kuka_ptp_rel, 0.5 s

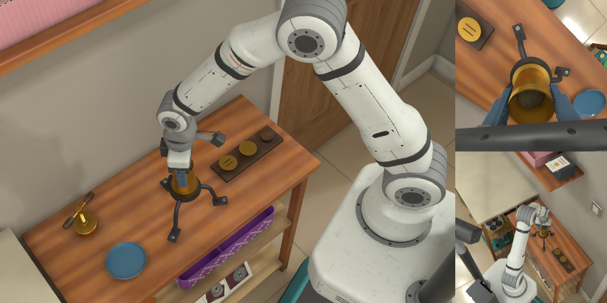R joints -18 32 113 0 35 168, 524 148 168, 0 0 -100, -50 87 0, 53. Torso joints 528. Base. Camera 55 685 1221, 32 -49 -81, -84 -55 1

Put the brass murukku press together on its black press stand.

PTP_REL {A1 0.05, A2 0.00, A3 0.01, A4 0.04, A5 -0.01, A6 0.16}
GRIP(67.5)
